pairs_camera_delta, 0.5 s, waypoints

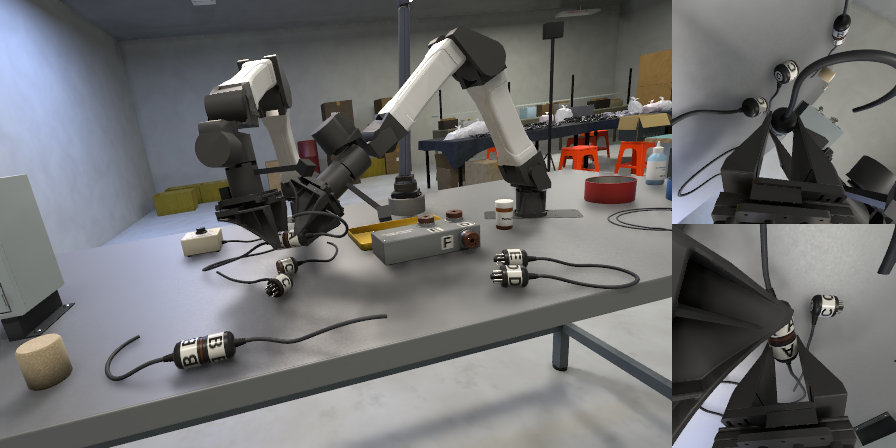R -98 28 638, 21 97 15, -32 21 -92, 31. L -55 19 624, -68 71 -22, -39 -59 -70, 31. Camera 250, -12 -96 -26

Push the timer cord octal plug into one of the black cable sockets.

R: position x=+1 y=-2 z=+0 rotation rx=+0.1 ry=-0.3 rz=-0.1 grip=-10 | L: position x=+1 y=-2 z=+0 rotation rx=+0.2 ry=-0.3 rz=+0.1 grip=-10
